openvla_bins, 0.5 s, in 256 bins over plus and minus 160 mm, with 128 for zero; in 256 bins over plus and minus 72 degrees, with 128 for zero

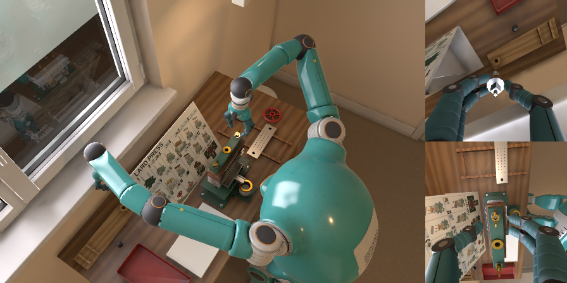R 99 -52 1457, 1 55 84, 84 45 -31, 44, tips 0 -31 145, 12 30 146, -12 30 146. L -381 169 1431, 2 56 83, -90 37 -23, 20, tips 0 20 145, 12 -17 146, -12 -17 146. Base. Camera 1511, -1 -55 -84

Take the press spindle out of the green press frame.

128 128 128 128 128 128 89 128 128 128 128 128 128 128 128 128 129 169 192 128 128 127 10 128 128 128 128 128 128 128 128 128 128 128 128
